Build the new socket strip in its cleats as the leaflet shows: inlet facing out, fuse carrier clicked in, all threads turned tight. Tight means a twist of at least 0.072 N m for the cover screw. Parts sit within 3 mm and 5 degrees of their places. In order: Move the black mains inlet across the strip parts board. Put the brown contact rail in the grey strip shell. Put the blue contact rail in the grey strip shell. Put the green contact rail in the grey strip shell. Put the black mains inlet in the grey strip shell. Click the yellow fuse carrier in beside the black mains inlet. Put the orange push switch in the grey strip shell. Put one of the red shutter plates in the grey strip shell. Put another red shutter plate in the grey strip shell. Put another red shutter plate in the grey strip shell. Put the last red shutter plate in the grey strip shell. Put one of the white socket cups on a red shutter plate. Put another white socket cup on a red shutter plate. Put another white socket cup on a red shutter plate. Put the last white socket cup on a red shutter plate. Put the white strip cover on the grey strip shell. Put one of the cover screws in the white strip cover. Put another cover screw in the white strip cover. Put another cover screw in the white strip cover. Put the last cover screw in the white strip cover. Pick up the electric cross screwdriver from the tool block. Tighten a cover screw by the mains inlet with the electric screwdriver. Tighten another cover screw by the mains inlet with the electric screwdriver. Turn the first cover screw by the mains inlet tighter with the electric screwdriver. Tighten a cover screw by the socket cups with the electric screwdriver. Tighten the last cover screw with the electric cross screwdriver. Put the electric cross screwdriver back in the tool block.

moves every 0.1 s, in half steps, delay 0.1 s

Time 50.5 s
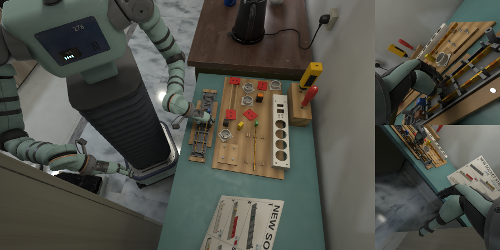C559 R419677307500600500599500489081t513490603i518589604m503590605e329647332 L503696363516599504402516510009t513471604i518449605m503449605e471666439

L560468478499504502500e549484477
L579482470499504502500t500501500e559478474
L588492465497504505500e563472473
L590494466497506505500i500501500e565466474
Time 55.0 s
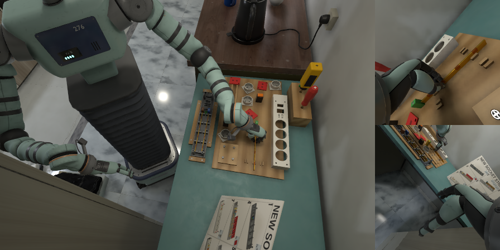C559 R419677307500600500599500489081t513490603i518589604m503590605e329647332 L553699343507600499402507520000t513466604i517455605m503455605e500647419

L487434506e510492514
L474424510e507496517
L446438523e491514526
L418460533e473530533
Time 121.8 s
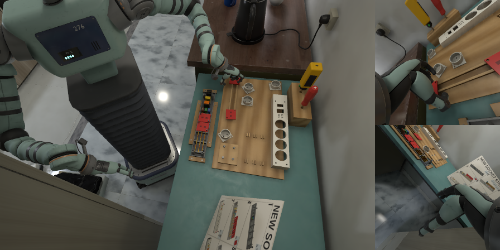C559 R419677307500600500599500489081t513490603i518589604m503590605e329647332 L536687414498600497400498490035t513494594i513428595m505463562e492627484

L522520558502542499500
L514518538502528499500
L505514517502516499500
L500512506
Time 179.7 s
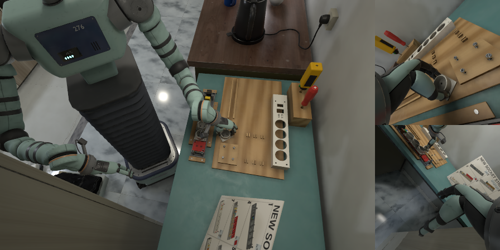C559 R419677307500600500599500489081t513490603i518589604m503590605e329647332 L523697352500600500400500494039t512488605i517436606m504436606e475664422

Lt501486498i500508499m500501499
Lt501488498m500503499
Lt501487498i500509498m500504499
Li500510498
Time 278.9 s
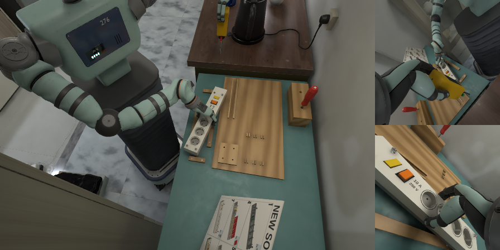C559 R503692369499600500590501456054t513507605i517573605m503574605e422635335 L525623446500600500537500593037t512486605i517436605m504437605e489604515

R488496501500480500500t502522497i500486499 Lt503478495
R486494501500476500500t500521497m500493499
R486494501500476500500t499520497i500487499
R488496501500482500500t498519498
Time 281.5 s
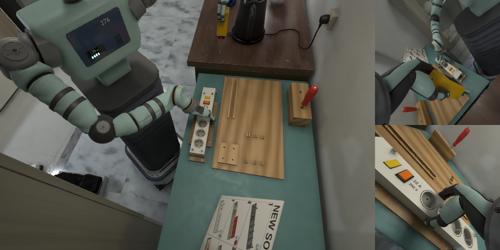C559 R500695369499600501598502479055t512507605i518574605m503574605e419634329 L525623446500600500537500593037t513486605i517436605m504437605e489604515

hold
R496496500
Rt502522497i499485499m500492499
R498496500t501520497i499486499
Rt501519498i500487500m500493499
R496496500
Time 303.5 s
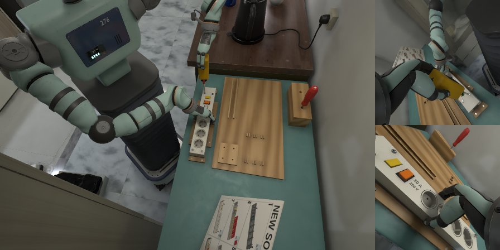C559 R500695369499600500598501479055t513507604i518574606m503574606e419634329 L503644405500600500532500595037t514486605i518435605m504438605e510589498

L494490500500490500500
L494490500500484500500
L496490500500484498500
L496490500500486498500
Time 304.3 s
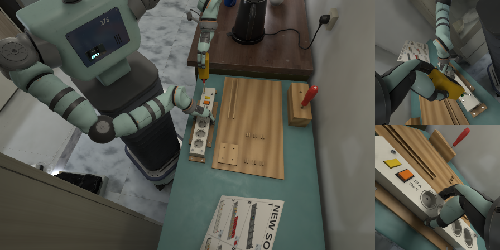C559 R500695369499600500598501479055t513507604i518574605m503574606e419634329 L503643405500600500521500598037t511486604i519436605m504437605e509588500

Rt501519498i499488499m500494499
L496494500
hold
L496494500t505476494
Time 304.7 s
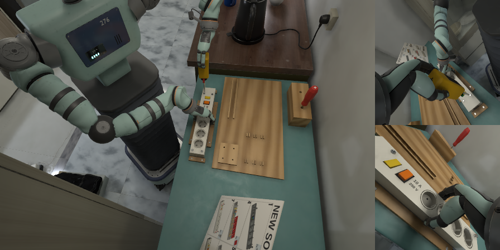C559 R500695369499600500598501479055t513506604i517574605m503574605e419634329 L503642405500600500524500597037t512486605i519436605m504437605e509588499

hold
hold
Rt501515499i500490500m500495500
Rt500505500i500497500m500498500
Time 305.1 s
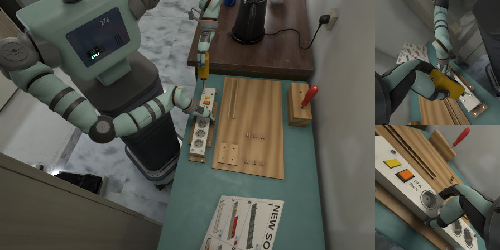C559 R500695369499600500598501479055t513506604i517574605m503574605e419634329 L503642405500600500524500597037t514486605i519435605m504437605e509587499

Rt500499500i500501500m500501500
Rt500499500i500501500m500501500
Rt500499500i500502500m500502500
Rt500498500i500502500m500503500
Rt500493500i500505500m500506500
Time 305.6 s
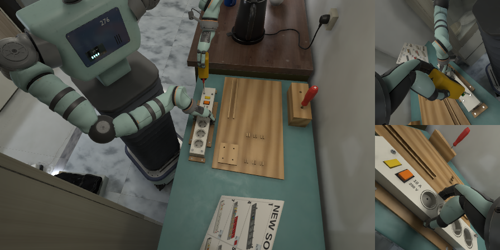C559 R500695369499600500598501479059t512504604i517576605m503576605e419634329 L503642405500600500524500597037t514486605i519435605m504437605e509587499

Rt500491500i500507500m500508500
Ri500505500m500504500
Rt500497500
R496494500
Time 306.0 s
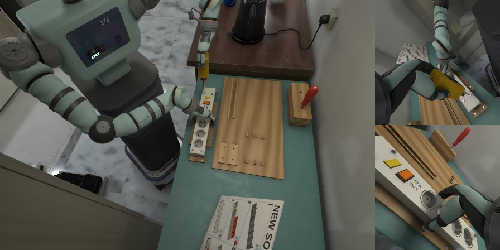C559 R500695369499600500598501479075t512496604i518583605m503583605e419634329 L503642405500600500524500597037t514486605i519435605m504437605e509587499

R496476500t500501500e507486492
R496458502
R496444500
R490438497
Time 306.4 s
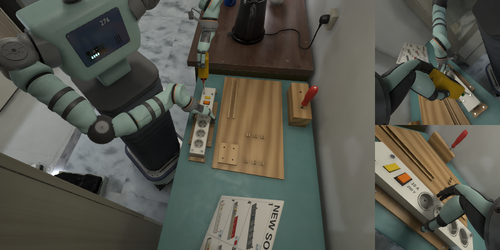C559 R499691369499600500598501479075t512496604i518583605m503583605e419632327 L503642405500600500524500597037t514486605i519435605m504437605e509587499

R462450496500504500500
R432466492500508500500
R413476488500510500500e455508459
R405482486498510500500e450510461
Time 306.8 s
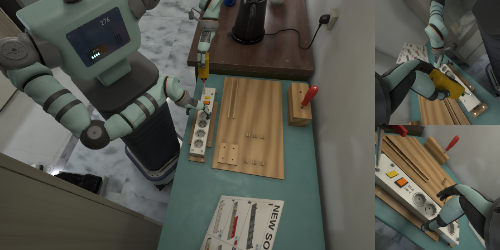C559 R492680368499600501597501476074t512496604i518583605m503583605e415631321 L503642405500600500524501597037t514486605i519435605m504437605e509588499

R401486488498510500500e446514464
R403486488500512500500e444516470
R405484488500512500500e444514474
R409486488500510502500
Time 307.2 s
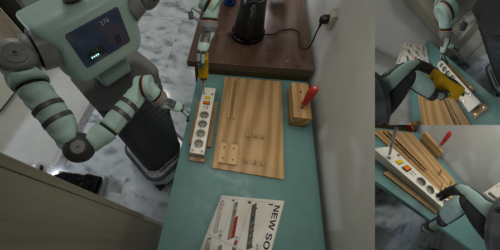C559 R471677365500600500595500469074t512496604i518583605m503583605e403633313 L503642405500600500524500597037t514486605i519435605m504437605e509588499

R424490491500508502500
R444492492500506502500
R462494496500504502500
R476496498
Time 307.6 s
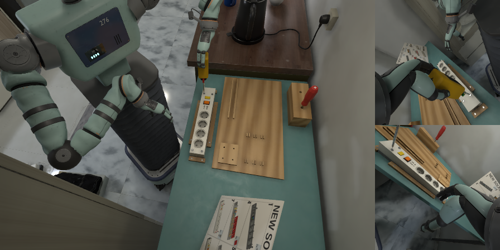C559 R455674363500600500593500463074t512496604i518583605m503583605e392636309 L503642405500600500524500597037t514486605i519435605m504437605e509588499

R486498499500502500500
R492498499
R494496500
hold
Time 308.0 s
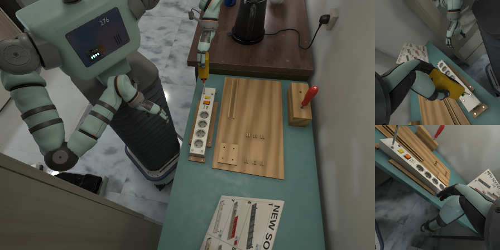C559 R452674363500600500592500462074t512496604i518583605m503583605e390637308 L503642405500600500524500597037t514486605i519435605m504437605e509588499

R496498500
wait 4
R498498502
Lt504476494i498517497
hold
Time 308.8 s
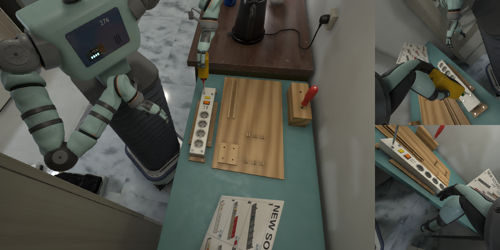C559 R452674363500600500592500462074t512496604i518583605m503583605e390637308 L503642405500600500524500597037t514486605i519435605m504437605e509588499

hold
Le500510502
Le500538504
Le498564506
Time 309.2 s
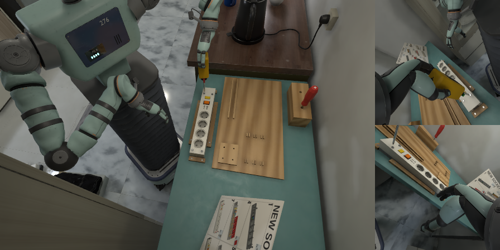C559 R452674363500600500592500462074t512496604i518583605m503583605e390637308 L503642405500600500524500597037t516486605i518435606m504438605e509588499

Lt501477495m500505499e496570504
Lt501478495i499517496e498546498
hold
Lt501478495
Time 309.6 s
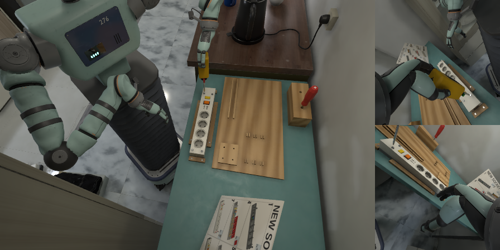C559 R452674363500600500592500462074t512496604i518583605m503583605e390636309 L503642406500600500524501597037t515486605i518435606m504437605e508601500

L496492500
hold
hold
L496480496
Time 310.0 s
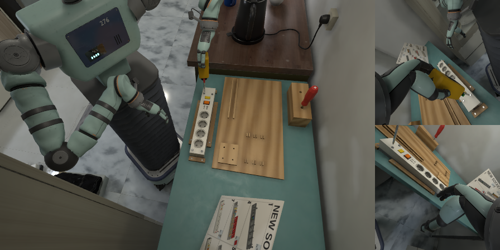C559 R452674363500600500592500462074t512496604i518583605m503583605e390637308 L503642405500600500524500597037t515486605i517435606m504438605e508601500

L493462488500502500500
Re500500502 L487456459500506500500t500478495i500516497e537462458
L482460431500510500500e557484424
R498498498500500500500e504496498 L482466411500512500500e567524398
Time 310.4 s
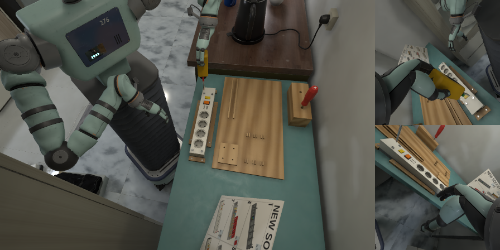C559 R452674363500600500592500462074t512496604i518583605m503583605e390637309 L501636401500600500526500596037t515486605i517435606m504438605e513596495

L478474400500512500500e564548378
L475486396500514500500
L473488394498514500500
L471498396498514500500t501479495
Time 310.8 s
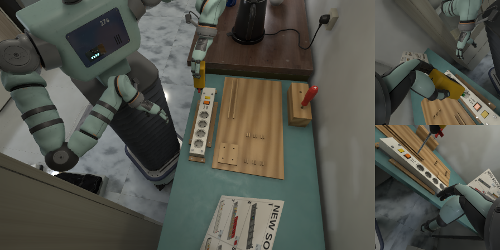C559 R452674363500600500592500462074t512496604i518583605m503583605e391636308 L498632381499600501536499593037t513486605i518435606m504437605e526604470

R494498502 L471506396498514498500
L473508396498514498500i500515497
L473508396498514500500
L475510398498514500500e477528392
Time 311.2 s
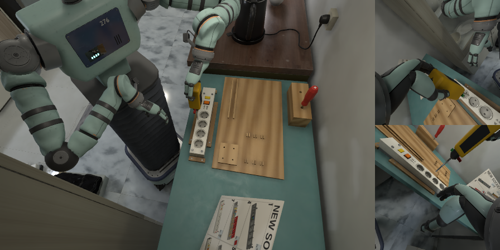C559 R452674363500600500592500462074t512496604i518583605m503583605e390637308 L492633358500600501545499589037t513486605i518435606m504437605e529610442

L476510402498514500500t502480496
L477508418498510500500
L482510441498508498500
L488510467
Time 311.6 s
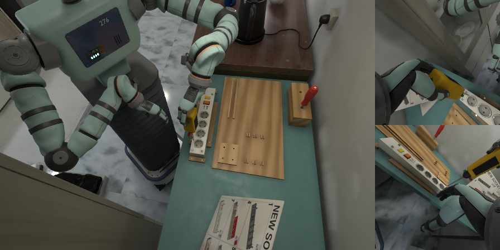C559 R452674362500600500592500462074t512496604i518583605m503583605e390636309 L488636337499600501554499584037t513486605i519435606m504437605e523614421

L493510488
L496508498498500500500t503479495
L498504500
Lt503478495i499516496
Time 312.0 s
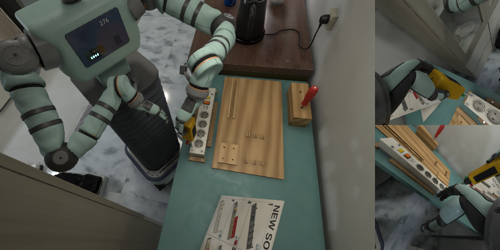C559 R452674363500600500592500462074t512496604i518583605m503583605e390636309 L487639332500600500556500583037t513486605i519435606m504437605e521615417

L498498502t503477494i499517496
Lm500506498
hold
L498494502
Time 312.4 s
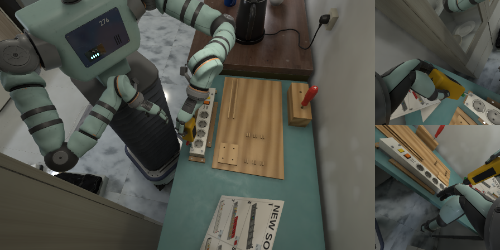C559 R452674363500600500592500462074t512496604i518583605m503583605e390636308 L487640332500600500556500583037t513486605i519435606m504437605e521616417

hold
hold
L500494504
hold
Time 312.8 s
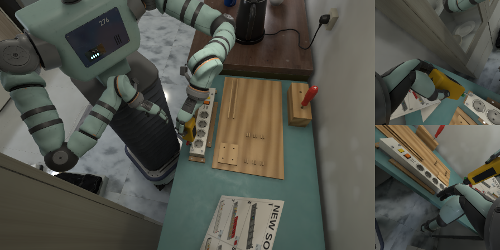C559 R452674363500600500592500462074t512496604i518583605m503583605e390636308 L487640332500600500556500583037t513486604i519435606m504437605e521616417

hold
L494504500
L492512499
L494512500
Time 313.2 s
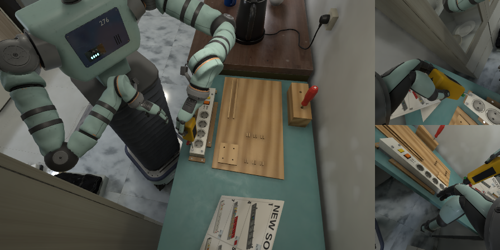C559 R452674363500600500592500462074t512496604i518583605m503583605e390636308 L487640332500600500556500583037t513486604i519435606m504437605e521616417

L496508502
L498508502
L498506502
L498502502
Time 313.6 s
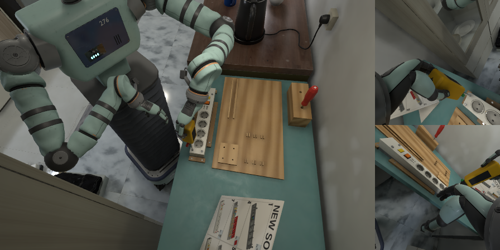C559 R452674363500600500592500462074t512496604i518583605m503583605e390636308 L486644332500600500556500583037t513486604i519435606m505437605e520618417

hold
L500504502
hold
Lt504476495
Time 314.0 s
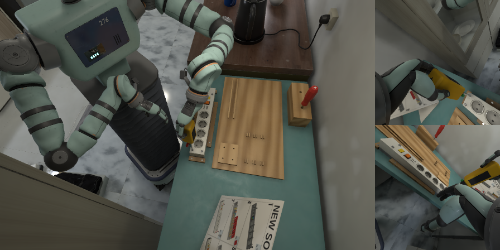C559 R452674363500600500592500462074t512496604i518583605m503583605e390636308 L486644332500600500556500583037t513486604i519436605m504437605e520619417

L500504502
L500504504
hold
hold
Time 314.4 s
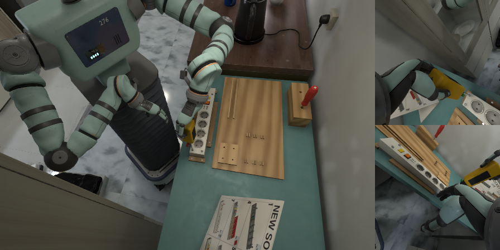C559 R452674363500600500592500462074t512496604i518583605m503583605e390636308 L486644332500600500556500583037t515486605i519436605m504438605e520619418

L502504502
L502504504
hold
hold
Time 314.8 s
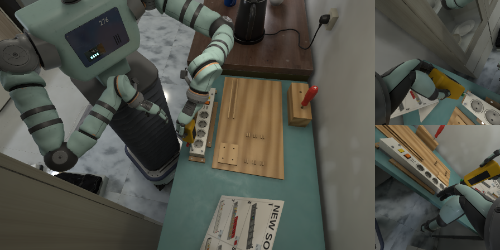C559 R452674363500600500592500462074t512496604i518583605m503583605e390636308 L486644332500600500556500583037t515486605i519436605m504438604e520619418

L500506502t501476494i499517496
hold
hold
L500506502t502474494i499518496
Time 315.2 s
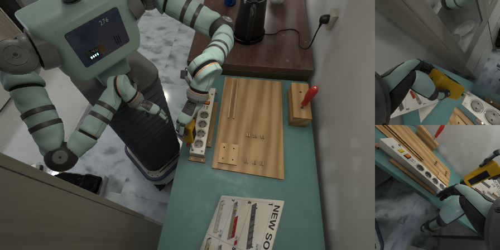C559 R452674363500600500592500462074t512496604i518583605m503583605e390636308 L486644332500600500556500583037t515486605i519436605m504438604e520619418

Lt502474493
hold
L500506502
hold
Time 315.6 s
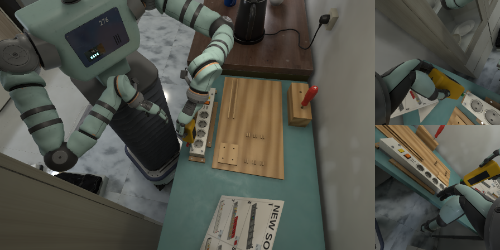C559 R452674363500600500592500462074t512496604i518583605m503583605e390636308 L486644332500600500556500583037t514486605i518435605m504438604e520619418

hold
Lt501475494
hold
hold
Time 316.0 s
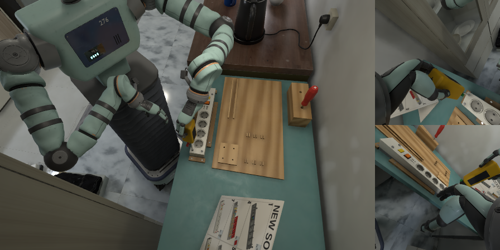C559 R452674363500600500592500462074t512496604i518583605m503583605e390636308 L486644333500600500556500583037t514486605i518435605m504438604e520619418

Lt502476494i499517496
hold
hold
Lt502477494
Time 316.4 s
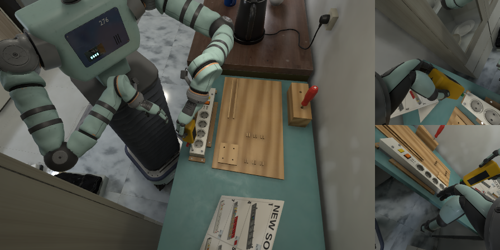C559 R452674363500600500592500462074t512496604i518583605m503583605e390636308 L486644333500600500556500583037t514486605i518435605m504437604e520619418

hold
hold
Lt502476494
hold
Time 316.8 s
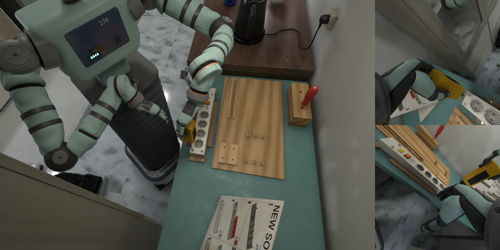C559 R452674363500600500592500462074t512496604i518583605m503583605e390636308 L486645332500600500556500583037t513486604i518436605m504437604e520619418

hold
hold
hold
hold
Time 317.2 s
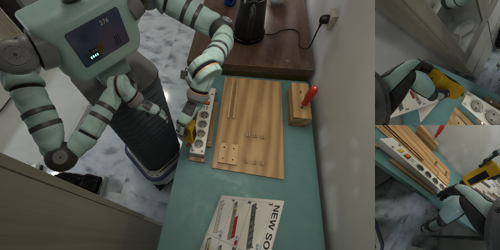C559 R452674363500600500592500462074t512496604i518583605m503583605e390636308 L486645333500600500556500583037t513486604i518436605m504437604e520619418

hold
hold
hold
hold
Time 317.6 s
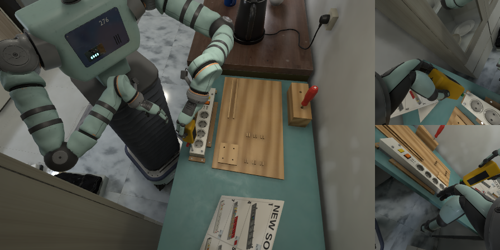C559 R452674363500600500592500462074t512496604i518583605m503583605e390636308 L486645333500600500556500583037t513486604i518436605m504437604e520619418

hold
hold
hold
hold
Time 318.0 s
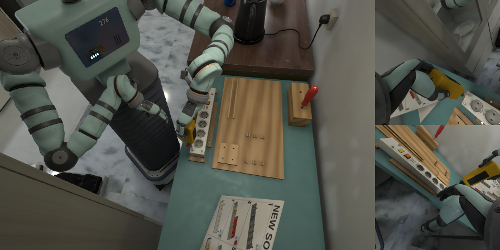C559 R452674363500600500592500462074t512496604i518583605m503583605e390636308 L486645333500600500556500583037t513486604i518436605m504437604e520619418

hold
hold
hold
hold
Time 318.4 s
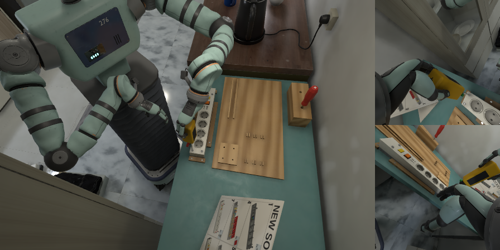C559 R452674363500600500592500462074t512496604i518583605m503583605e390636308 L486645333500600500556500583037t513486604i518436605m504437604e520619418

hold
hold
hold
hold
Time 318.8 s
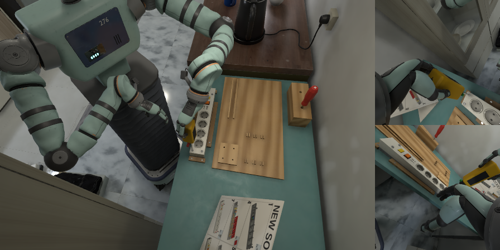C559 R452674363500600500592500462074t512496604i518583605m503583605e390636308 L486645333500600500555500583037t515486604i518435605m504438604e520619418

Lt499474493i500519495
Lt496474493
Lm500503500
Lt491474493
